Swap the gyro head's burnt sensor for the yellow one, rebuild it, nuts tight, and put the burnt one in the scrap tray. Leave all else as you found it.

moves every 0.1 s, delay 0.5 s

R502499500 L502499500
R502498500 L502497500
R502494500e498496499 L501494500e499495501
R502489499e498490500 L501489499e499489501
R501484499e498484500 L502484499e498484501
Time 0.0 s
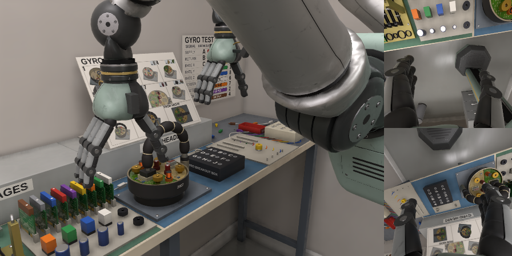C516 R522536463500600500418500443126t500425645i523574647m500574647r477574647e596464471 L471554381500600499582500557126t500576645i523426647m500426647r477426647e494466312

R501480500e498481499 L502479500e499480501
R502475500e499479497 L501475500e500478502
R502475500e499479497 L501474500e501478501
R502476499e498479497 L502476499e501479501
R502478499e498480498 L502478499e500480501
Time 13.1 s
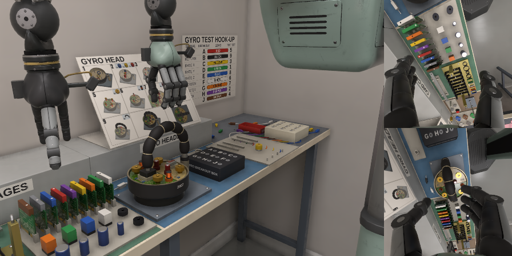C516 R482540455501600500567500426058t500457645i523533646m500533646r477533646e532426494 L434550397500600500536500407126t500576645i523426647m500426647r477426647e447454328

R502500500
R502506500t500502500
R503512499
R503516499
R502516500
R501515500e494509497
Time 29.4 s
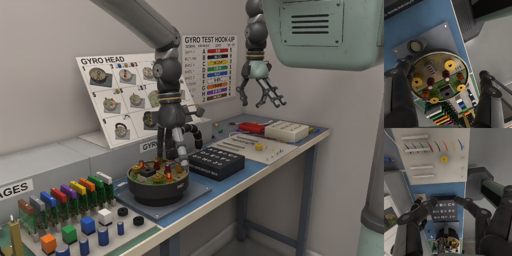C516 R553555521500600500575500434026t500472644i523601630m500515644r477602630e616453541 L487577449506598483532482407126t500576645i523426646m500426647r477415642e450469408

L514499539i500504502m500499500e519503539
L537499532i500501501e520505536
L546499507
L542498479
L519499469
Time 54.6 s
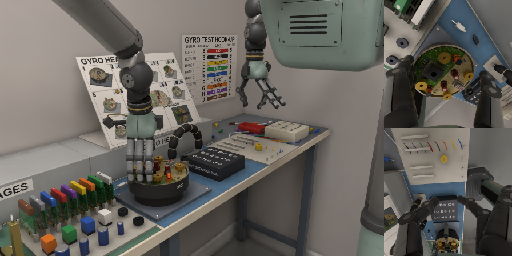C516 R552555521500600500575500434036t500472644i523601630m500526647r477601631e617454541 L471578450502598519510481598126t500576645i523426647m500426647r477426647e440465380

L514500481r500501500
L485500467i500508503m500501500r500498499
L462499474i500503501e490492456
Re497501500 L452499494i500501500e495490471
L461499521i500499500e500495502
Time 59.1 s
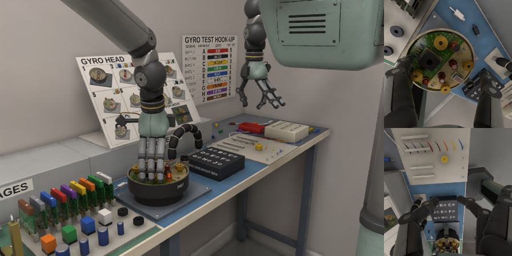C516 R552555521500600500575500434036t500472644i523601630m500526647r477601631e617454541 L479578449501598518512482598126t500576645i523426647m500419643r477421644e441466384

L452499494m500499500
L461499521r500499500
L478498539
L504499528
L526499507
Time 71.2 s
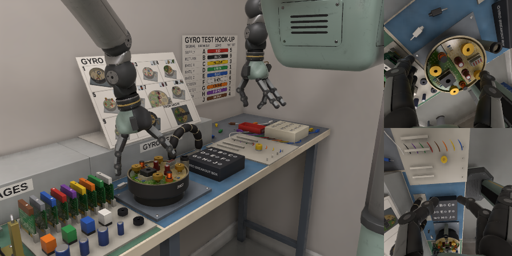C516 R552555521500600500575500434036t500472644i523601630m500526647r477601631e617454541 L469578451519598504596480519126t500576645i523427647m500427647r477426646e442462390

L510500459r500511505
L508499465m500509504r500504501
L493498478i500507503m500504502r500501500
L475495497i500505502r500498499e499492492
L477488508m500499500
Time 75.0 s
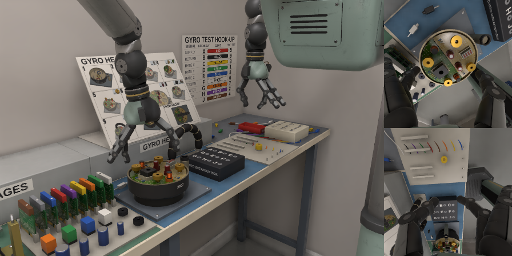C516 R553555522500600500575500434036t500472644i523601630m500526647r477601631e617454541 L474572448515599503598485514111t500566645i523398629m500437647r477397629e442457388

L503501510500504504500t500492500m500512500
L503501511500504504500t500491500m500512500
L503500510500504504500t500491500m500512500
L503500509500503503500t500491500m500512500
L502500507500502503500t500491500m500505500
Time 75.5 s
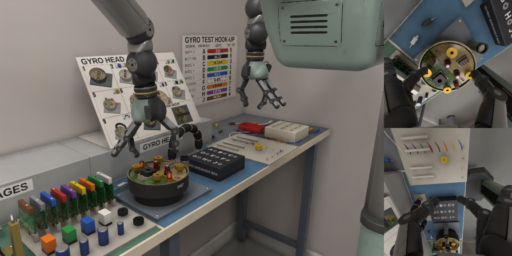C516 R553555522500600500575500434036t500472644i523601630m500526647r477601631e617454541 L475573454508600501599492508085t500556645i523398629m500453647r477397629e445456397

Lt500491500m500505500
L500500499t500490500
Lt500489500
Lm500501500
Lt500489497i500502502m500518494r500502501
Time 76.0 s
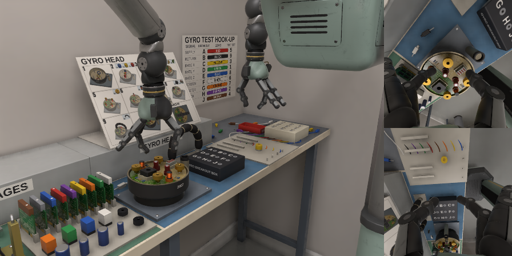C516 R553555522500600500575500434036t500472644i523601630m500526647r477601631e617454541 L477574460501600500600499501057t500545645i523398629m500470647r477397629e449456406

L501500499t500498499i500500499m500501500r500501500
L500506499t500497500m500497501r500499499
L499513499
L499516499
L500514499i500498498
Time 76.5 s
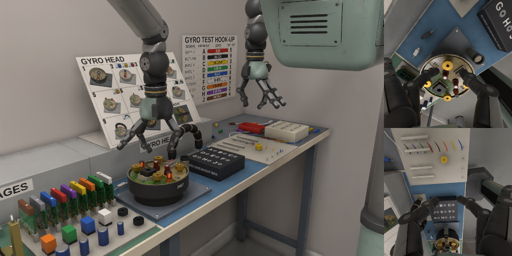C516 R553555521500600500575500434036t500472644i523601630m500526647r477601631e617454541 L477574461500600500600500500039t500531645i523398629m500475647r477397629e450456408

L500508499
Li500498498
hold
Li500498498
Lt500498500i500494495m500502500
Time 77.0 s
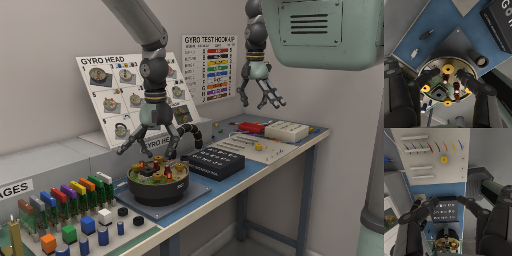C516 R553555522500600500575500434036t500472644i523601630m500526647r477601631e617454541 L477579462500600500600500500033t500527645i523401633m500476647r477397628e451460409

Lt500495500m500505500
hold
Lt500495500m500505500
Lt500495500m500505500
Lt500495500m500505500
Lt500498499m500503499r500501501
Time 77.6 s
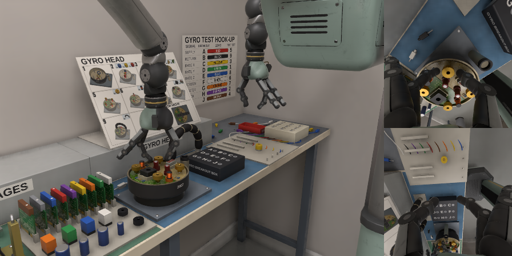C516 R553555522500600500575500434036t500472644i523601630m500526647r477601631e617454541 L477581462500600500600500500031t500525645i523402633m500477647r477397629e451461409

Lt500496498i500502501m500508497r500504503
Lt500493497i500505505m500513495r500506505
Lt500492497i500506505m500513495r500506505
L501498498t500491497i500506505m500513495r500506505
L501490498i500506505r500506505
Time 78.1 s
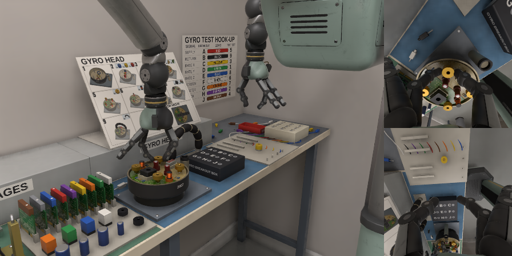C516 R553555522500600500575500434036t500472644i523601630m500526647r477601631e617454541 L477581462500600500600500500021t500520645i523397629m500482647r477397629e451461409

L500481499i500507505r500507505
L499472499500499500500i500507505r500507504
L497468498500496500500r500507504
L489474496500490499500i500505503r500507504
L483485494500485499500r500507504
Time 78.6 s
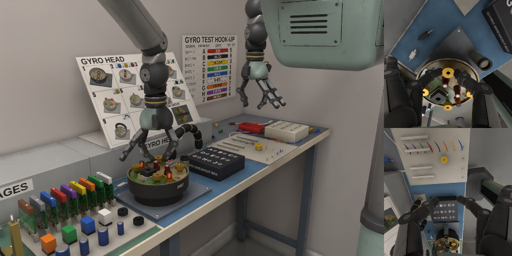C516 R553555522500600500575500434036t500472644i523601630m500526647r477601631e617454541 L477580461500600500600500500019t500520645i523404635m500483646r477405635e451461409

L480493493499482500500
L478496494499480500500i500503501r500505502
L472498492500474500500
L465500489500468500500i500503502r500503501e492504482
L459500487500462500500i500505502
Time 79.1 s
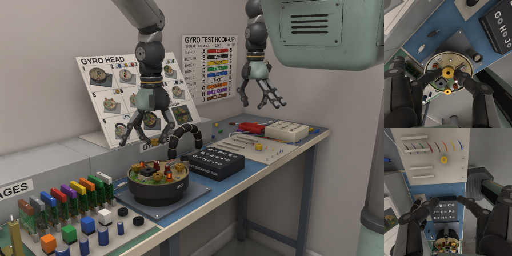C516 R553555522500600500575500434036t500472644i523601630m500526647r477601631e617454541 L473567461500600501599500511019t500520645i523413641m500483646r477415642e449453404

L454499486500458500500
L452500486500457500500i500502501
L453500486500457500500i500502501
L453499486500456500500
L452499486499456500500
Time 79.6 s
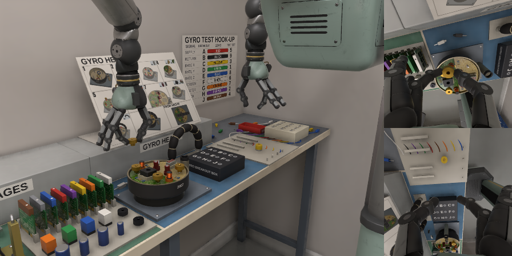C516 R553555522500600500575500434036t500472644i523601630m500526647r477601631e617454541 L457566457500600500582500558019t500520645i523417643m500483646r477421645e445454395

L453499486499456500500
L454499486500456500500
L456499487500459500500
L460500488500463500500
L469501490500471501500
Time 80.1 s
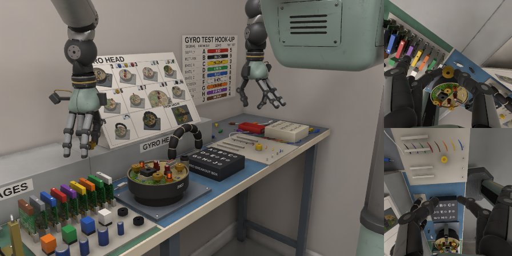C516 R553555521500600500575500434036t500472644i523601630m500526647r477601631e617454541 L431566450500600500512500599019t500520645i523422645m500483646r477422645e441459384

L478503493500479501500
L487512495500487500500
L493520497500493500500
L497520498500497501500
L500516499
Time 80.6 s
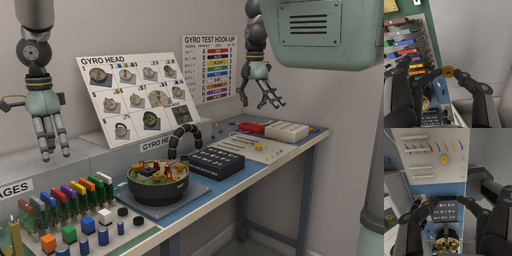C516 R553555521500600500575500434036t500472644i523601630m500526647r477601631e617454541 L407566444500600500439500579019t500520645i523422645m500483646r477422645e440465383

L501508499
L501502499
hold
hold
Lt500494498m500510497
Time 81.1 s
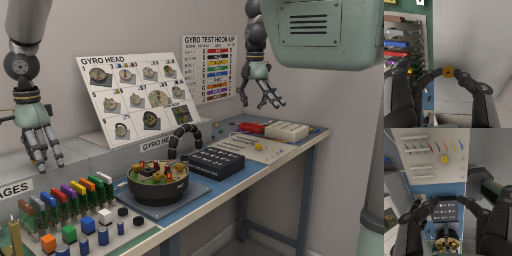C516 R553555522500600500575500434036t500472644i523601630m500526647r477601631e617454541 L402574443500600500426500567019t500520645i523422645m500483646r477422645e441472387

Lt500498499m500503499
Lt500501500m500499500
hold
Lt500501500
Lt500501500m500499500
Lt500503500m500497500
Lt500506500i500492496m500494500r500492496
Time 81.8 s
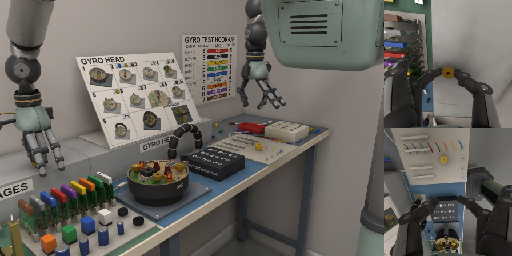C516 R553555521500600500575500434036t500472644i523601630m500526647r477601631e617454541 L402576443500600500426500567020t500520644i523422645m500482646r477422645e442473387

Li500486492m500495500r500484491
Lt500503500i500484491m500497500r500484490
L501497499i500485490r500485490
L501490499i500488491
L501483499r500493495
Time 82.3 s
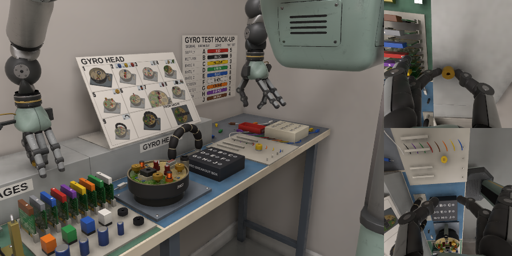C516 R553555521500600500575500434036t500472644i523601630m500526647r477601631e617454541 L402576443500600500426500567025t500522645i523422645m500479646r477422645e442473387

L503478499500502500500i500495496
L508477499500505499500r500498498e500485497
L514484500500511500500e498485496
L522494501500519500500r500499499
L534499502500529500500r500497497
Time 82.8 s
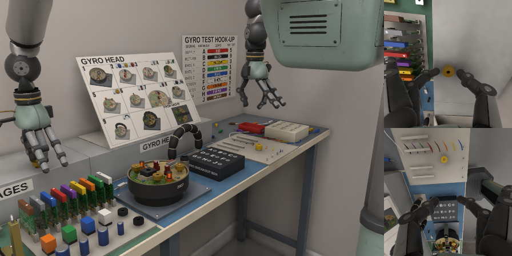C516 R553555522500600500575500434036t500472644i523601630m500526647r477601631e617454541 L402573443500600500426500567033t500526645i523401632m500476646r477400632e441472387

L542499502500536500500
L547499502500540500500r500497497
L548499503501542500500
L549499503501542500500
L548499503500542500500
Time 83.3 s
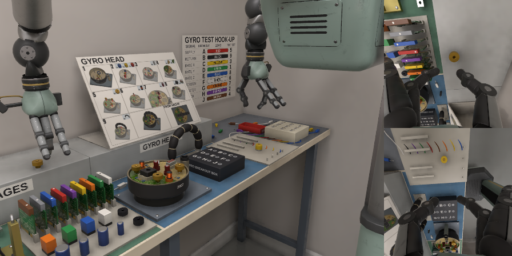C516 R553555521500600500575500434036t500472644i523601630m500526647r477601631e617454541 L409566443500600500443500582033t500526645i523398630m500476646r477400631e440465382

L548499503500541500500
L546499503500540500500e503491512
L538500502500533500500e503491512
L530500501500525499500
L524501501500521499500
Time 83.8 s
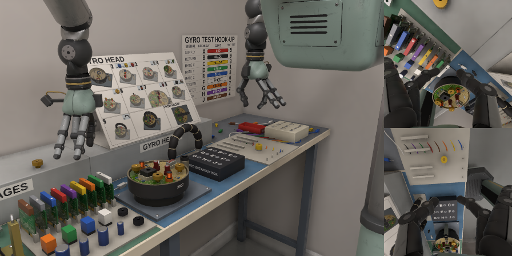C516 R553555521500600500575500434036t500472644i523601630m500526647r477601631e617454541 L435566445499600500518500598033t500526645i523398630m500476646r477399631e440459378

L521504501500518500500
L518511500500516500500
L516518499501513500500
L509523499501508500500
L503525499
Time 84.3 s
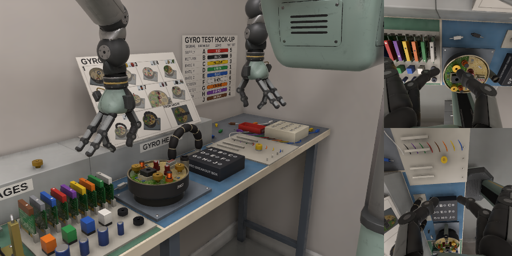C516 R553555522500600500575500434036t500472644i523601630m500526647r477601631e617454541 L456566446500600500573500568033t500526645i523398630m500476646r477399631e441455384

L500521499
L500516498
L500508498
hold
hold
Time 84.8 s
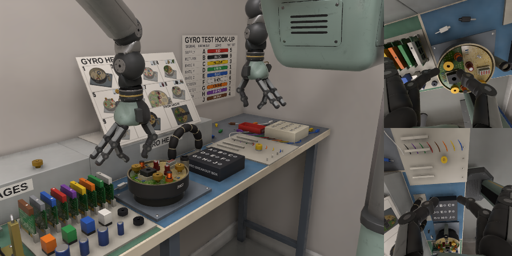C516 R553555522500600500575500434036t500472644i523601630m500526647r477601631e617454541 L463575447500600500587500549033t500526645i523398630m500476646r477399631e442459389

hold
Lt500497500m500503500r500498498
Lt500496500m500505500
Lt500496500
Lt500496500m500505500
Lt500496500m500505500
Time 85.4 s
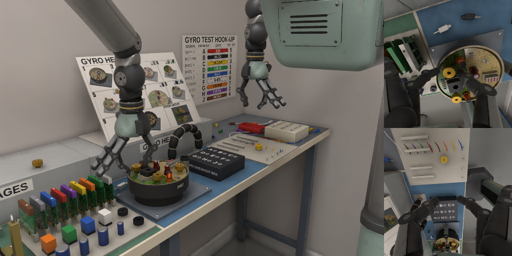C516 R553555521500600500575500434036t500472644i523601630m500526647r477601631e617454541 L463581447500600500587500549033t500526645i523398630m500476646r477399631e442464390

Lt500501500
Lt500501500m500505500
Lt500497500m500503499
Lt500493498i500502501m500507497r500500499
Lt500489497i500506505m500511495r500503503
L500495499t500491497i500508506r500506505
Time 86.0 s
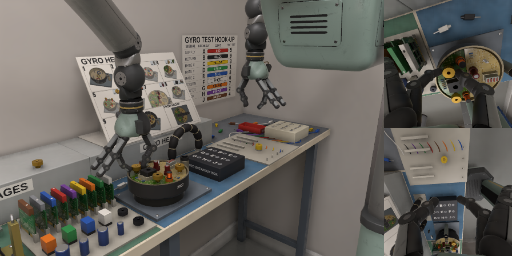C516 R553555522500600500575500434036t500472644i523601630m500526647r477601631e617454541 L463581447500600500587500549022t500522645i523398630m500482646r477400632e442464390

L500486499t500491497i500506505m500512496r500506504
L500477499500499500500i500504503r500506504
L499469499500498500500i500502501r500504503
L495471499500494500500r500507504
L488480499499488499500e500488495
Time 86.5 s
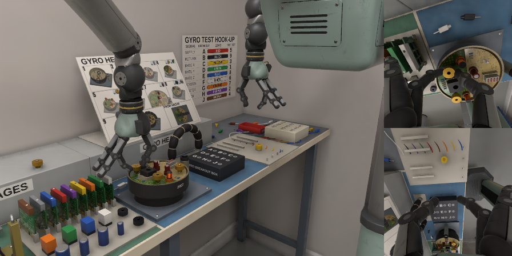C516 R553555522500600500575500434036t500472644i523601630m500526647r477601631e617454541 L463581447500600500587500549019t500521645i523404635m500484646r477403634e442464390

L483489499499484499500i500504502r500503502
L481494499500482500500i500505503r500504502
L480498499500480500500i500506503
L476499499500477500500i500505503r500502501
L469499500500471500500i500504502r500502501
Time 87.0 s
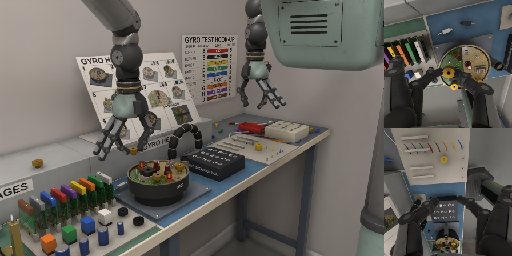C516 R553555521500600500575500434036t500472644i523601630m500526647r477601631e617454541 L461568447500600500583500555019t500520644i523411640m500484646r477413641e442457387

L462499500500463500500
L458500499500458500500
L457500500500458500500i500502501
L456499500499458500500
L457499500500458500500
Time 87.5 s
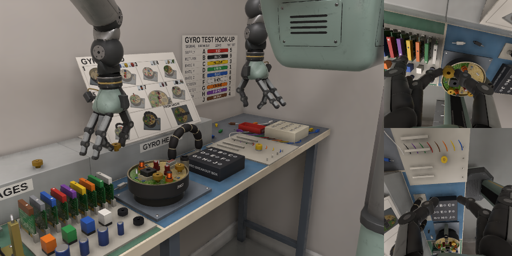C516 R553555522500600500575500434036t500472644i523601630m500526647r477601631e617454541 L449566447500600500555500583019t500520644i523417643m500484646r477417643e441456383

L459499499500460500500e501508510
L465499499500465500500
L472500499500472501500
L478502499500478501500
L484508499500484501500
